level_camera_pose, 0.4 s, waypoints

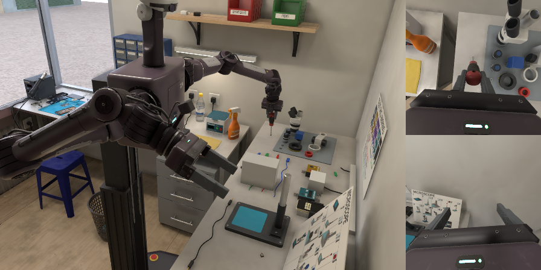R 60 376 534, 85 42 -30, -24 -20 -95, 110. L 423 736 1681, 17 91 38, 91 0 -41, 31. Base. Camera 904, 1 46 89, 100 -3 0
R515594383585542470476480405110 L606684670517591538591500459031 B500500500

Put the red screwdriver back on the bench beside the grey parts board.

R515594383585542470476481405110 L603688664517591537592500460029
